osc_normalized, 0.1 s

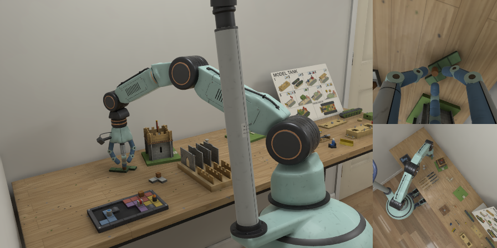R 552 313 46, 1 0 -100, 98 -22 1, 31, tips 0 -23 146, 21 12 146, -20 12 147. Base. Camera -702 658 607, 85 -43 -31, -46 -88 -5

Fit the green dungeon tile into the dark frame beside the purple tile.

[0.001, 0.000, -0.033, 0.000, 0.000, 0.000, 0.56, 0.000, 0.000, 0.000, 0.000, 0.000, 0.000, 0.000, 0.000, 0.000, 0.000, 0.000, 0.000]
